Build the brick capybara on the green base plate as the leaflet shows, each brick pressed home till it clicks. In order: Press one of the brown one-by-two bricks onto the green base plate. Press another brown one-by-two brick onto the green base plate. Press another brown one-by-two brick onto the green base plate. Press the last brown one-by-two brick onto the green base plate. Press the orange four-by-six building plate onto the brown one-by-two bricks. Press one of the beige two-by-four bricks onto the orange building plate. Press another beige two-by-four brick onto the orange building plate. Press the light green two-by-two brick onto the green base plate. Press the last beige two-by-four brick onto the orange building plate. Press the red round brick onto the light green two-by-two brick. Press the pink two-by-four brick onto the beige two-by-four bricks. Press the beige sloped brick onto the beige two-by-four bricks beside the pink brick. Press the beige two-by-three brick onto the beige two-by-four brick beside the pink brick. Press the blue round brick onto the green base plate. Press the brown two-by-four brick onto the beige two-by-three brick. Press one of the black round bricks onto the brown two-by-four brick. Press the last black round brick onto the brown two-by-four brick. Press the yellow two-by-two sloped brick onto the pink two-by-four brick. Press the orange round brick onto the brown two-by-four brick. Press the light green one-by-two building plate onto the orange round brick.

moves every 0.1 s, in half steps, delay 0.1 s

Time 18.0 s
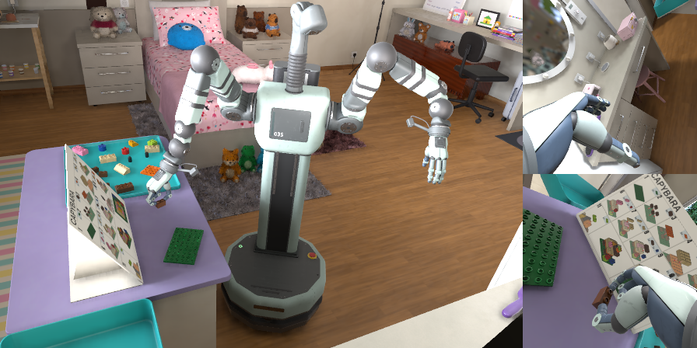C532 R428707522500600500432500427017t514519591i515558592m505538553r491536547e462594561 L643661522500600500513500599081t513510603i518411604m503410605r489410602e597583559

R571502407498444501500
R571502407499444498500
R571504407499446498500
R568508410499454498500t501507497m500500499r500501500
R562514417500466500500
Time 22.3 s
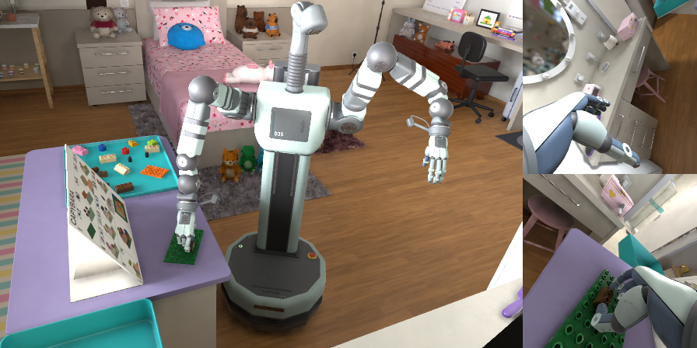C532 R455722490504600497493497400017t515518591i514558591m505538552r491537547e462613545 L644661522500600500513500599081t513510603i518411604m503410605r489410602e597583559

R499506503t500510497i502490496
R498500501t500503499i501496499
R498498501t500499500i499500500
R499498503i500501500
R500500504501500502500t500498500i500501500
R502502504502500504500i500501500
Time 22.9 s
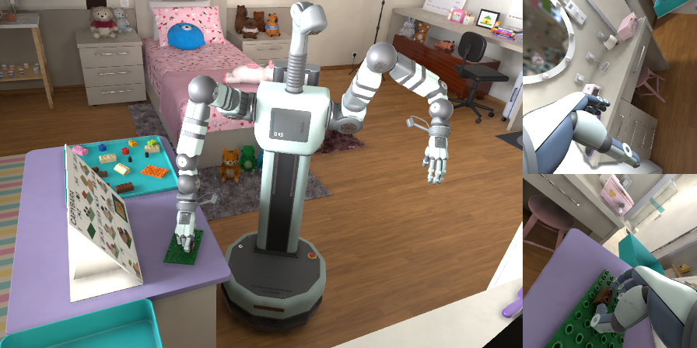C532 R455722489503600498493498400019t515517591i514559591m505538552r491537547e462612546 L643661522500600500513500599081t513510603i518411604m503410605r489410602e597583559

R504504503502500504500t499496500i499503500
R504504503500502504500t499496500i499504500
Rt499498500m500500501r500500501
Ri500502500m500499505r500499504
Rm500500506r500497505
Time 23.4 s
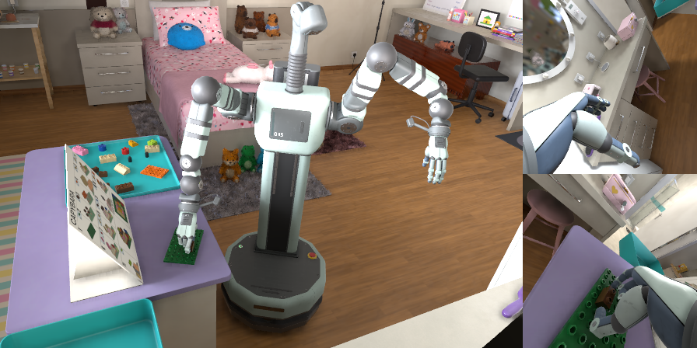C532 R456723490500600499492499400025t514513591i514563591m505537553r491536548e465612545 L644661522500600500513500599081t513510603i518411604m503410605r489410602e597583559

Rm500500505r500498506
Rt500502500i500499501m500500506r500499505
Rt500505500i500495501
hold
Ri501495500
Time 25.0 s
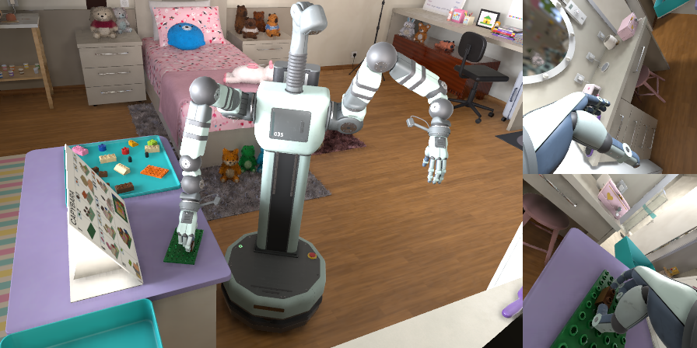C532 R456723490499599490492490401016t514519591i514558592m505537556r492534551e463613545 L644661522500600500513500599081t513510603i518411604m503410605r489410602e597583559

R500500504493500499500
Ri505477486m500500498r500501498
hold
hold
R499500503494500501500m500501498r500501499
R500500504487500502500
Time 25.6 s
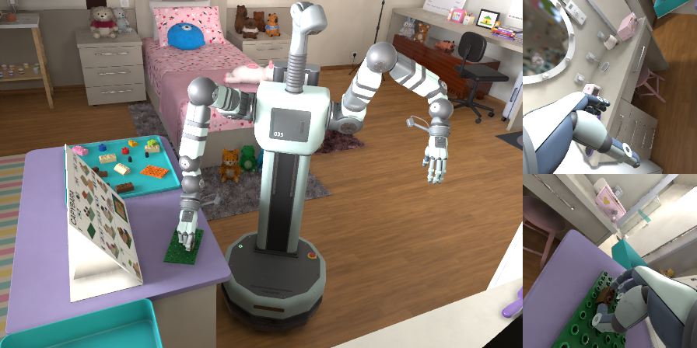C532 R456722490499599485492485401016t514519591i514558592m505537554r492535548e462613545 L643661522500600500513500599081t513510603i518411604m503410605r489410602e597583559

R500500504487500502500
R500500504491500500500
R499496503
R499494503
R500490500502500499500
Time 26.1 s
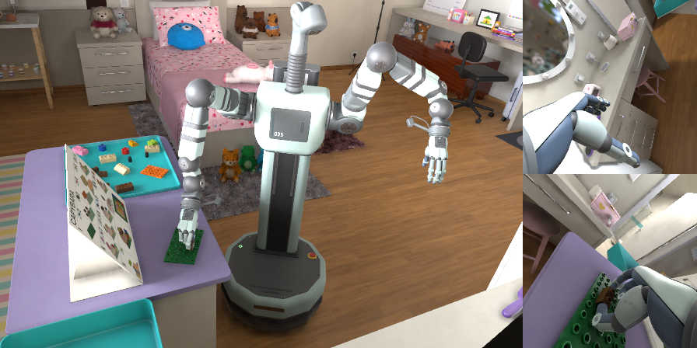C532 R456722490498597477493477403016t514519591i514558592m505538552r492536547e460615545 L643661522500600500513500599081t513510603i518411604m503410605r489410602e597583559

R500490500504500500500
R500492500504500500500
R499496503
hold
hold
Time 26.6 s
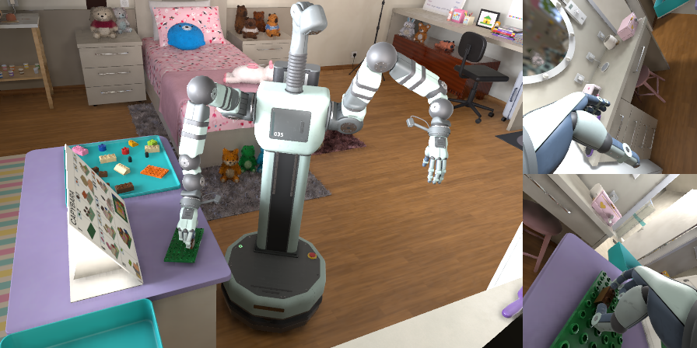C532 R456721490499598480493480402016t515519591i514558592m505538552r492536547e461613546 L643661522500600500513500599081t513510603i518411604m503410605r489410602e597583559

R501502502491500500500
R502504504485500501500
R501506506482500500500
R501504506480500501500
R499502507479500501500
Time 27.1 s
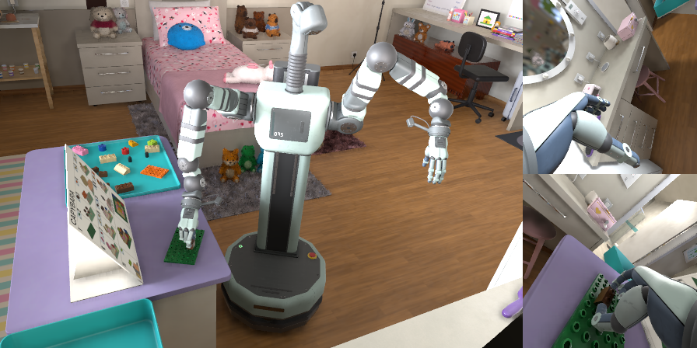C532 R456721490498595469493469405016t515519591i514558592m505538552r492536547e458616545 L643661522500600500513500599081t513510603i518411604m503410605r489410602e597583559

R499500507479500501500
R501500506480500501500
R500498504480500501500
R500498504481498502500
R500498504483500501500
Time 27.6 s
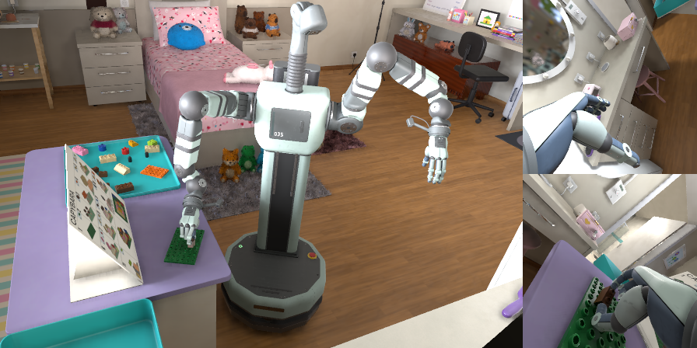C532 R456721491497588452493452413016t515519592i514558592m505538552r492536547e455624543 L643661522500600500513500599081t513510603i518411604m503410605r489410602e597583559

R500498504489500501500
hold
hold
hold
R501492497504500500500
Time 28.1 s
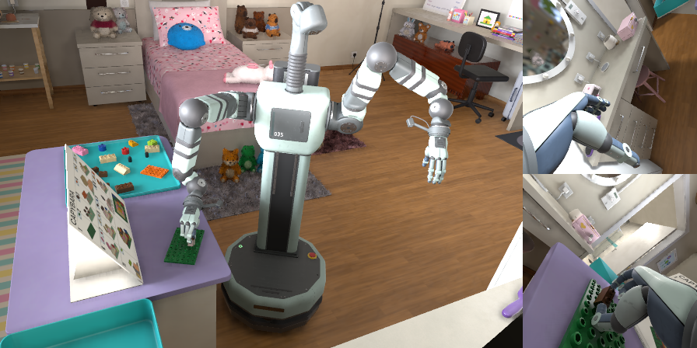C532 R456720491496584447494446416016t515519591i514558592m505538552r492536547e455630541 L643661522500600500513500599081t513510603i518411604m503410605r489410602e597583559

R499484494511500499500
R501486488521500499500e518436516
R500494482532500498500e531436514
R496496478537502498500e532448511
R494500478539502499500e532466507
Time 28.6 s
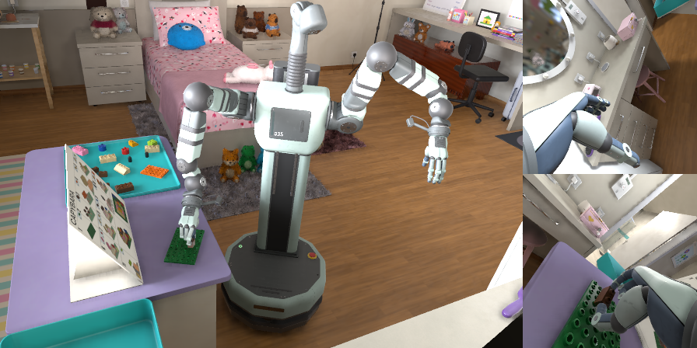C532 R456718488498593464493464407016t515519592i514558592m505538552r492536547e458617544 L643661522500600500513500599081t513510603i518411604m503411605r489410602e597582559

R496502478539502499500e533480500
R496502478537502498500e529492495
R498500481530502499500
R499500485521500499500
R501500493513500498500
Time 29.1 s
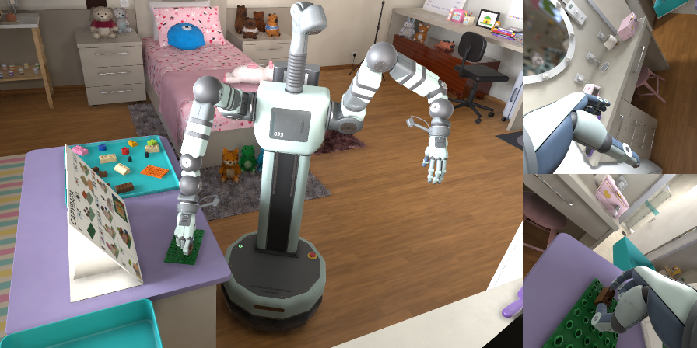C532 R455719483500600496491496400016t515519592i514558592m505538552r492536547e466612544 L643661522500600500513500599081t513510603i518411604m503410605r489410602e597582559

R500500500
hold
Rt500522489
R498500501
R500506500498494501500
R499512498497490504500
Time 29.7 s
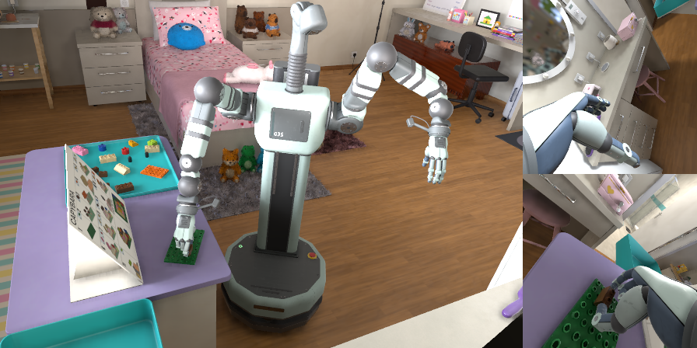C532 R455719482500600500491500400016t515519591i514558592m505538552r492536547e467613544 L643661522500600500513500599081t513510603i518411604m503410605r489410602e597582559

R497512499499492503500
R500506500
R501504502
hold
hold
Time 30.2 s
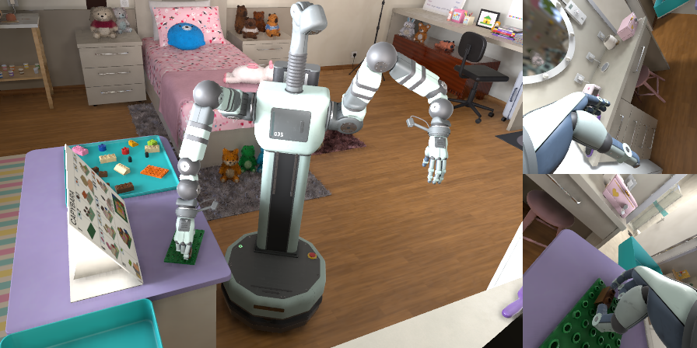C532 R455722481498600499496499400016t514519591i514558592m505538552r492536547e466615543 L643661522500600500513500599081t513510603i518411604m503410605r489410602e597582559

R499502503
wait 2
R500500504500504500500
R500498504500506500500
R502496504498506501500
R502498504498506501500
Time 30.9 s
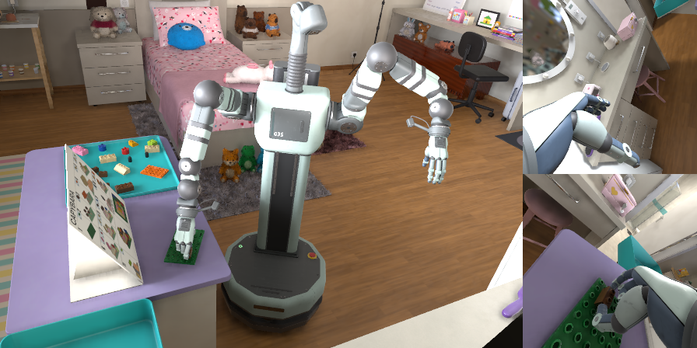C532 R455722482499600499494499400016t514519591i514558592m505538552r492536547e467615543 L643661522500600500513500599081t513510603i518411604m503410605r489410602e597583559

R499500503
R498504501500502500500
R498508501
R499512503
R499512503
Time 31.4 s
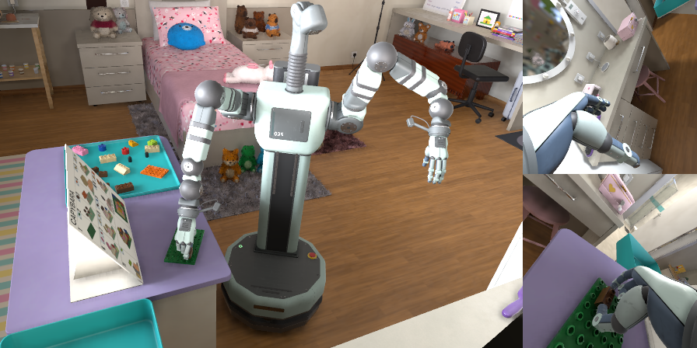C532 R456722482498600498491498400016t514519591i514558592m505538552r492536547e467615542 L644661522500600500513500599081t513510603i518411604m503410605r489410602e597582559

R499512503
R499512503
R499514503
hold
hold
R498508501t501512496i502487495
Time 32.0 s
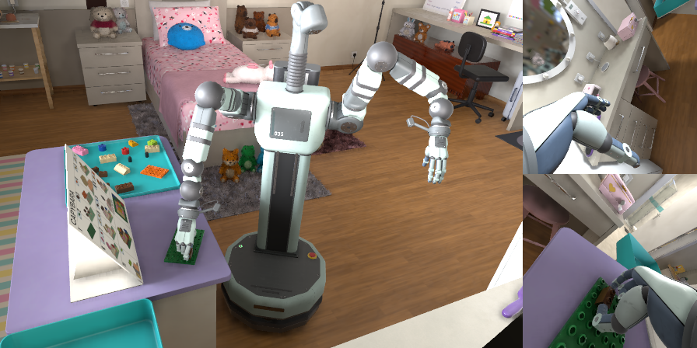C532 R455723482498600498491498400016t514519591i514558592m505538552r492536547e467616542 L644661522500600500513500599081t513510603i518411604m503410605r489410602e597583559

R498502501t500500501i500499500
R498500501t500499500i500501500
R498498501
R497494504t500499500i500501500
R497490504t500498500i500501500
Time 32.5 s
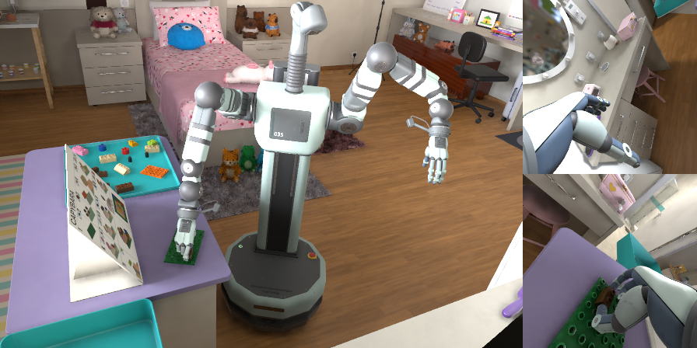C532 R455723481498600499491499400019t514518591i514560593m505538552r492536547e467615542 L643661522500600500513500599081t513510603i518411604m503410605r489410602e597583559

R499482503t499494500i499505500m500500501
R498470505t499494499i499507499m500499504r500499504
R493450512t499497499i499504499m500500505r500498505
R484438527500502500500t500501499i500501499m500500505r500498506
R466446558500506500500m500500505r500499504
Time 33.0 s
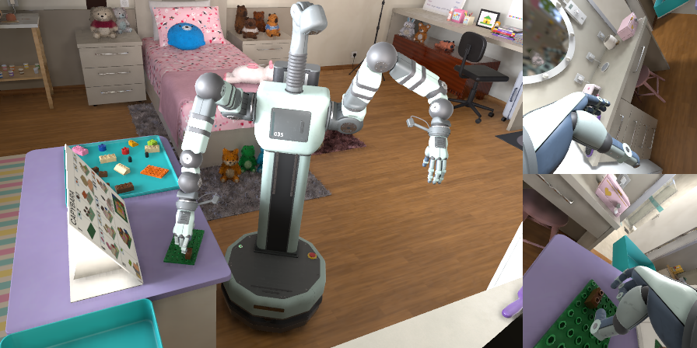C532 R454714483498600499491498400027t513512591i513566592m505537556r492534551e468610545 L643661522500600500513500599081t513510603i518411604m503410605r489410602e597582559

R447464589500510500500m500499504r500500503
R437480605500512500500m500499503
R433492611500514500500m500500502
R433496611499514498500
R433496610501514497500
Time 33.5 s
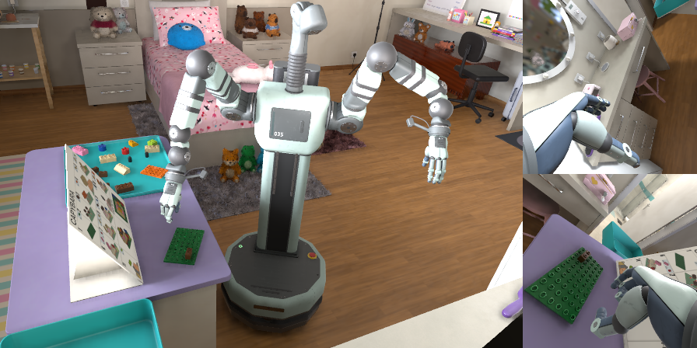C532 R439707509498600498480498402025t513514590i513565591m505537562r492534555e459597560 L643661522500600500513500599081t513510603i518411604m503410605r489410602e597582559

R428496610502514499500
R427498608500514500500
R424498605500516500500
R420498602502516499500e469502541
R416498598502514499500e481510511
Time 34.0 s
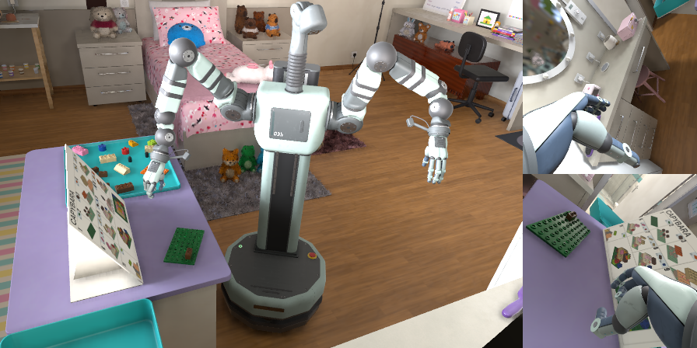C532 R419707539499600499466498406025t513514590i513565591m505537562r492534555e442594579 L643661522500600500513500599081t513510603i518411604m503410605r489410602e597583559

R411496593500514500500e476516509
R405496589501514502500e468522511
R403498588501516502500e462526523
R398498584500516500500e458534520
R397498578499514498500e457540521
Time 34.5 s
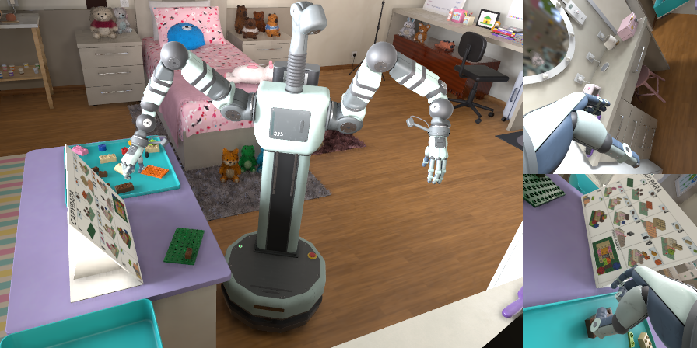C532 R394706564499600499453499411025t513514590i513565591m505537562r492534555e434599584 L643661522500600500513500599081t513510603i518411604m503410605r489410602e597582559

R395498572500514500500
R391498569500516500500
R390498568500516500500e456552538
R392500567499514503500e456560538
R401508562499512503500e459564548
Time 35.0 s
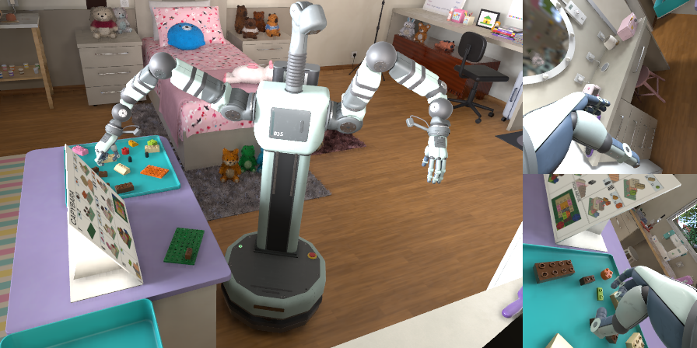C532 R364707584500600500442500419025t513514590i513565591m505537562r492534555e422611594 L643661522500600500513500599081t513510603i518411604m503410605r489410602e597583559

R415516554499510503500e462574545
R437528539
R458534524501502502500
R479528512
R495520504
